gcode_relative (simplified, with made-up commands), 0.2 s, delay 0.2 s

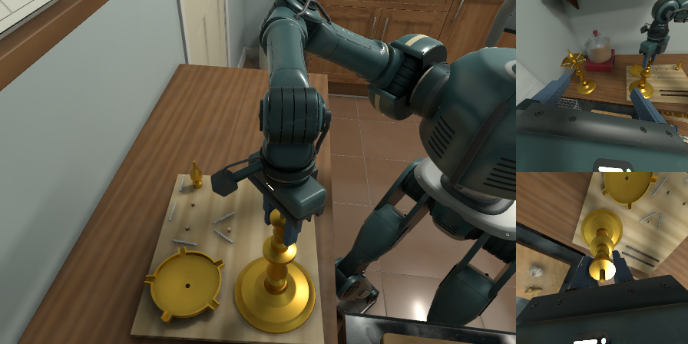R 509 -101 229, -1 0 -100, -5 -100 0, 37. L 385 218 419, 82 -44 -37, -56 -74 -37, 110. Base. Camera 740 126 667, -45 -55 -70, -79 62 1

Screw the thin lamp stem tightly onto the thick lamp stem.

T1 G91 G1 X-1.0 Y-0.3 Z-0.1 A-0.1 B-0.3 C-24.6 S0.0
